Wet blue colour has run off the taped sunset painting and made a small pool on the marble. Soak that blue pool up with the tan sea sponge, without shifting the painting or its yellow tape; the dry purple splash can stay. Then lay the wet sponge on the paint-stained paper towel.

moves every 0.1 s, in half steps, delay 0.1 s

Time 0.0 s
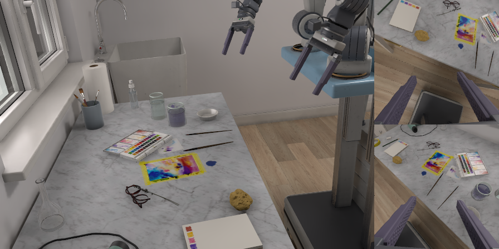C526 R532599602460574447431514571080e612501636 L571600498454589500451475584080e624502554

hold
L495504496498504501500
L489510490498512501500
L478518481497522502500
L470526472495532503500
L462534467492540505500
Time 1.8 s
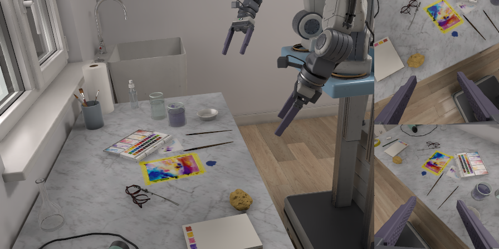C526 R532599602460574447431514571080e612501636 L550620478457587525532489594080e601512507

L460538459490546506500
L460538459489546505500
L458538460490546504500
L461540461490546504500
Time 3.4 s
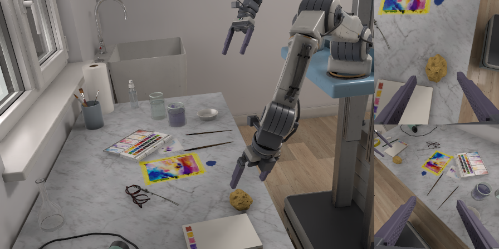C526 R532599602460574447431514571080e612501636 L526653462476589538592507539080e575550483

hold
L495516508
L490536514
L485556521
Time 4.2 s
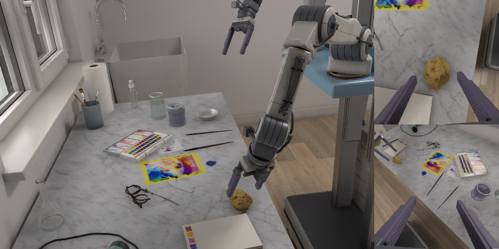C526 R532599602460574447431514571080e612501636 L523663466476589538592507539080e572555483

L491538515
L493524512
hold
hold
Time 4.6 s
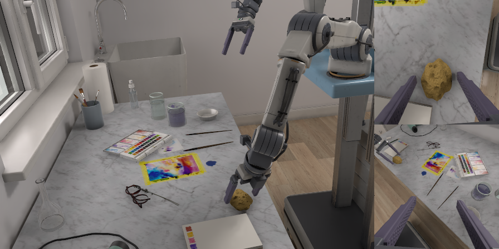C526 R532599602460574447431514571080e612501636 L522670469476589538592507539080e569560483

L500500500502500499466
hold
hold
hold
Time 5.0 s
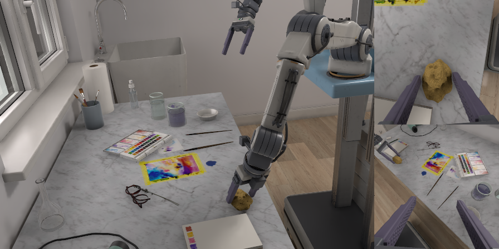C526 R532599602460574447431514571080e612501636 L521670469477589539592507539046e569560483

hold
hold
L501478502
L498454508
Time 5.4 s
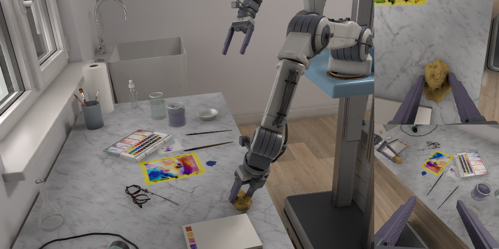C526 R532599602460574447431514571080e612501636 L521670469477589539592507539046e569560483

L491432527498496501500
L483430551500492500500
L473448581499488498500
L468470603499486498500
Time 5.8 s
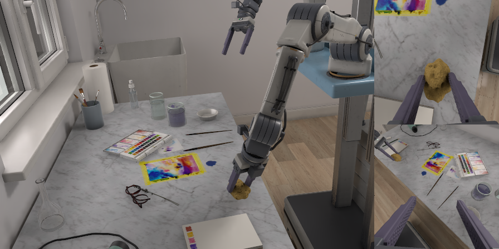C526 R532599602460574447431514571080e612501636 L520661473476589538591507541046e570552487

L464488615500486500500
L463496621500486500500
L463498621500484500500
L461500622500484500500
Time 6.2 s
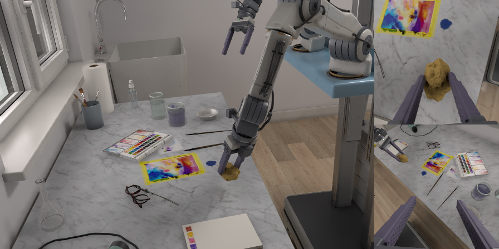C526 R532599602460575447431514571080e612501636 L514658490473589536587507548046e566543497

L463500621500484500500
L462502619500484500500
L466510614500486500500
L468522603500488500500
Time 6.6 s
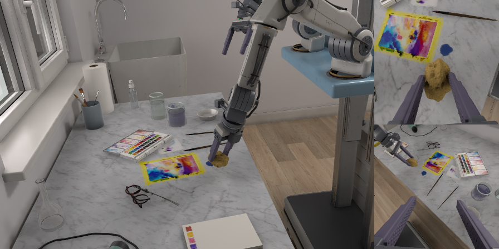C526 R532599602460575447431514571080e612501636 L508658511470590533583507556046e560538509

L476534582500492500500
L484540560
L489530535500498500500
hold
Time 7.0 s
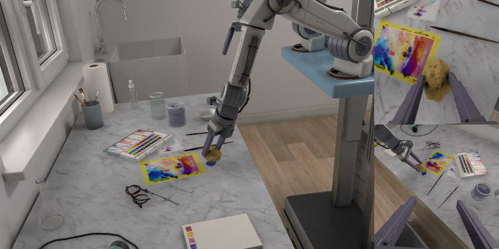C526 R532599602460574447431514571080e612501636 L503662525469590531579507561046e555540518

hold
hold
hold
L500514500
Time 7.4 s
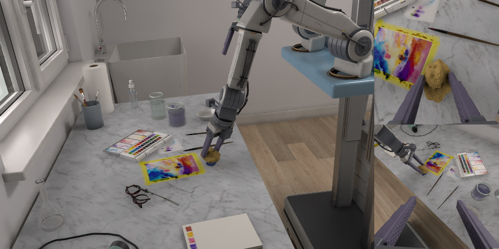C526 R532599602460574447431514571080e612501636 L503664528468590531579507561046e553541519

L498528501
L498538501
L498536501
L498526501
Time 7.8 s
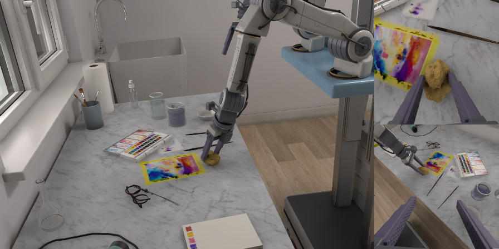C526 R532599602460574447431514571080e612501636 L502668528469590531579507561046e552544519

hold
L501504502
L504500502
L508500505
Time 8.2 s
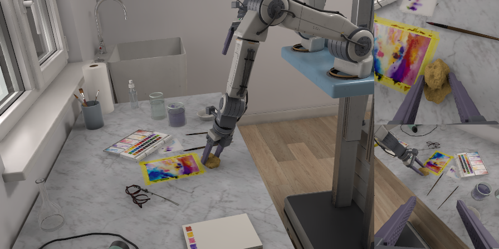C526 R532599602460574447431514571080e612501636 L502671528468590531579507561046e551547518

L510500508
L512500507
L512500507
hold
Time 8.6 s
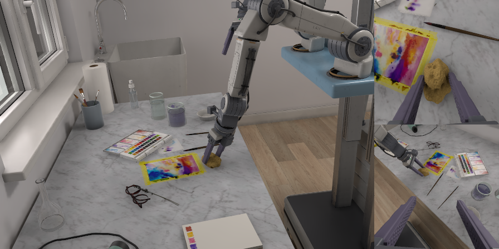C526 R532599602460574447431514571080e612501636 L503671529468590531579507561046e551546519

L505498504
L501480502
L496458505
L481436519500502500500
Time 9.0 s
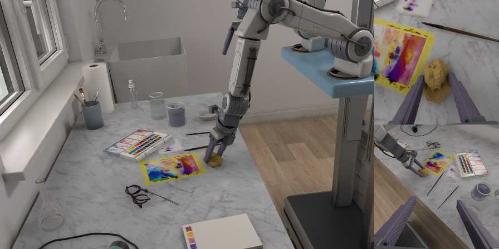C526 R532599602460574447431514571080e612501636 L504669529468590531579507561046e552544520

L464430537503504501500
L442444558503508501500
L426464571504508502500
L426482573502510503500
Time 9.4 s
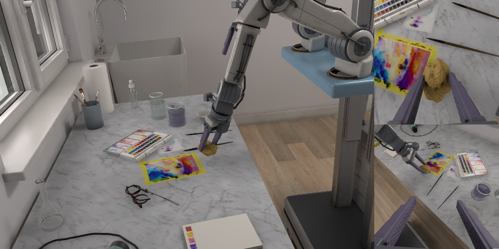C526 R532599602460574447431514571080e612501636 L498659536469589532581507559046e553539526

L436490564
L457494541501506502500
hold
hold
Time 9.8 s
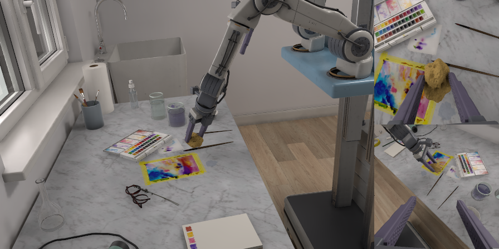C526 R532599602460574447431514571080e612501636 L489658545469589534583507555046e550541531

hold
hold
hold
L483502518
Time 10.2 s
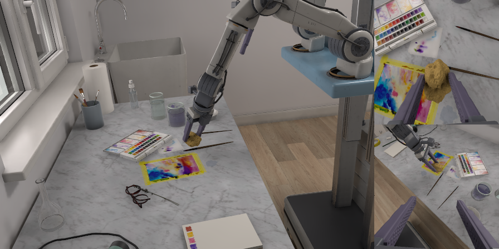C526 R532599602460574447431514571080e612501636 L488657546469589535583507555046e550542531

L464504537503504501500
L440506559503508501500
L425506572503510501500
L419512578501510502500
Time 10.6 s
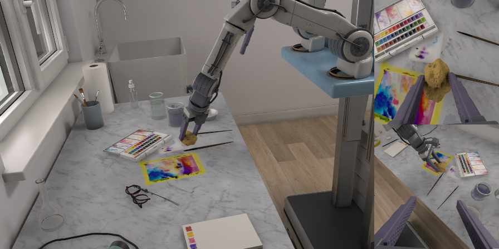C526 R532599602460574447431514571080e612501636 L483658550470588536584507553046e548545534

L423522577501510502500
L442538558
L461550539501504502500
L481552519
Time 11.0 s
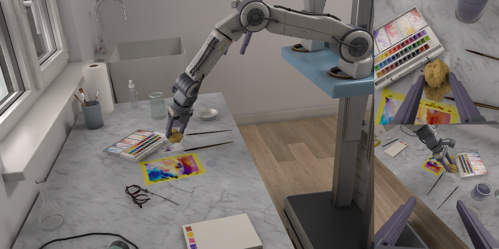C526 R532599602460574447431514571080e612501636 L470661563472588538587507548046e542556540

L491546508
L497530502501500502500
hold
hold
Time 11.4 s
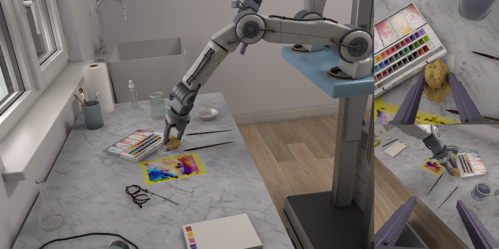C526 R532599602460574447431514571080e612501636 L468669565472588539588507548046e540564542

hold
L502500499500500500518
hold
L500500500
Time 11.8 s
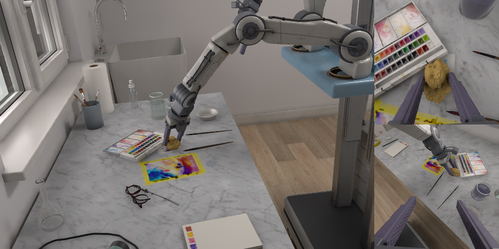C526 R532599602460574447431514571080e612501636 L468670565471587539587507548051e540564541

hold
L500496500
L506482491
L513462483
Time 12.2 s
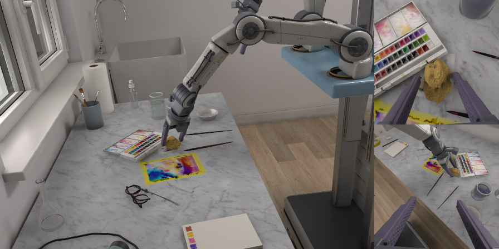C526 R532599602460574447431514571080e612501636 L468670565471587539587507548064e540564541

L519438471500500500503
L525420465500500500508
L530406457
L533398455500500500506
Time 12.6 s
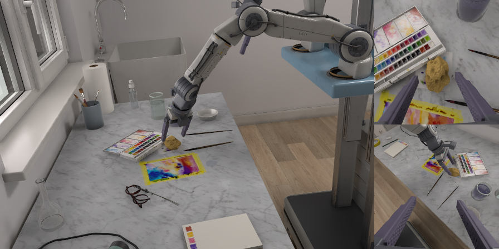C526 R532599602460574447431514571080e612501636 L470661561471587539587507548072e543556539

L535398454
L534404457
L527422464
L519442474
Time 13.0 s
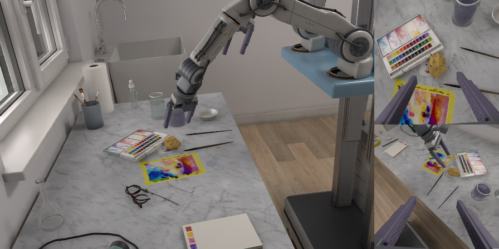C526 R532599602460574447431514571080e612501636 L476645554471587539587508548078e550541535

L512466485
hold
hold
hold
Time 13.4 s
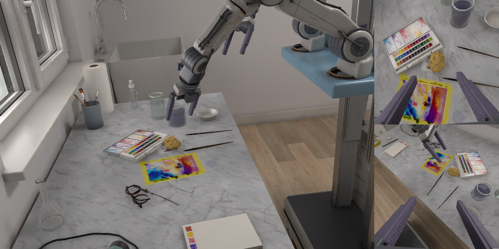C526 R532599602460574447431514571080e612501636 L479637550471587539587507548078e554536534

hold
hold
hold
hold
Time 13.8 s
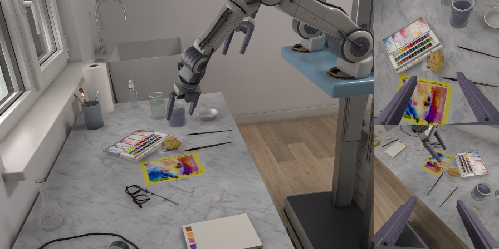C526 R532599602460574447431514571080e612501636 L479637550471587539587507548078e554536534

hold
hold
hold
hold
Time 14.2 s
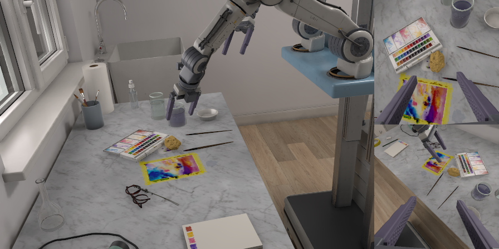C526 R532599602460574447431514571080e612501636 L479637550471587539587507548078e554536534

hold
hold
hold
hold
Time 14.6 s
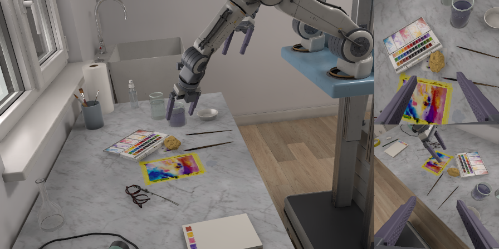C526 R532599602460574447431514571080e612501636 L479637550471587539587507548078e554536534

hold
hold
hold
hold
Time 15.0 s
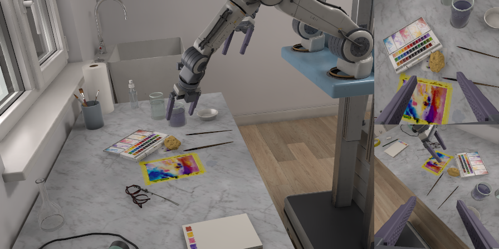C526 R532599602460574447431514571080e612501636 L479637550471587539587507548078e554536534

done
